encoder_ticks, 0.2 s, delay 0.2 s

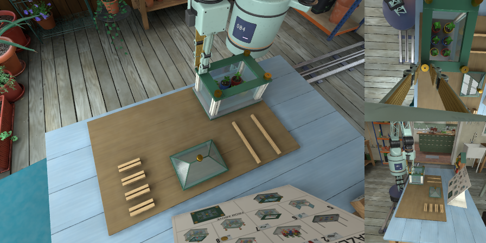R joints -8 30 123 0 27 38, 644 83 179, 0 0 -100, 51 86 0, 34. Torso joints 167. Base. Camera 1099 393 680, -37 -34 -86, -66 75 -1
1960,2389,3446,2045,2356,2485,34,167,0,0,2048

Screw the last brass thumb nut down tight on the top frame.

1962,2388,3447,2049,2355,2045,34,167,0,0,2048
